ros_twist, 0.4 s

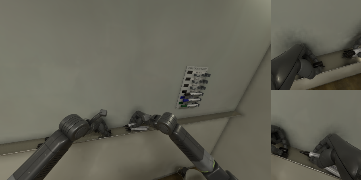R 633 -155 855, 27 52 -81, 95 -2 31, 3, tips 15 33 124, 16 59 126, 6 44 67, -10 42 59, -21 41 54. L 641 -20 821, 4 -52 -85, -100 -5 -1, 5, tips 16 -32 124, 16 -60 125, 6 -44 68, -10 -40 60, -21 -41 54. Base. Head -17 6. Camera 226 -28 1231, 89 -29 -35, -28 -96 8

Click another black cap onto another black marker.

right_twist: {linear: {x: 0.000, y: 0.000, z: 0.000}, angular: {x: 0.00, y: 0.00, z: 0.00}}
right_gripper: {position: 0.000}
right_thumb: {thumb_x: 0.000, thumb_y: 0.000, thumb_z: 0.000}
right_index: {index_x: 0.000, index_y: 0.000, index_z: 0.000}
right_middle: {middle_x: 0.000, middle_y: 0.000, middle_z: 0.000}
right_ring: {ring_x: 0.000, ring_y: 0.000, ring_z: 0.000}
right_little: {little_x: 0.000, little_y: 0.000, little_z: 0.000}
left_twist: {linear: {x: -0.007, y: 0.004, z: 0.053}, angular: {x: 0.01, y: -0.46, z: -0.11}}
left_gripper: {position: 0.000}
left_thumb: {thumb_x: -0.001, thumb_y: 0.012, thumb_z: 0.004}
left_index: {index_x: -0.001, index_y: -0.011, index_z: 0.004}
left_middle: {middle_x: 0.000, middle_y: 0.000, middle_z: -0.002}
left_ring: {ring_x: 0.000, ring_y: -0.003, ring_z: 0.000}
left_little: {little_x: -0.001, little_y: 0.000, little_z: -0.003}
cmd_vel: {linear: {x: 0.000, y: 0.000}, angular: {z: 0.000}}
head: {pan: 0.00, tilt: 0.00}
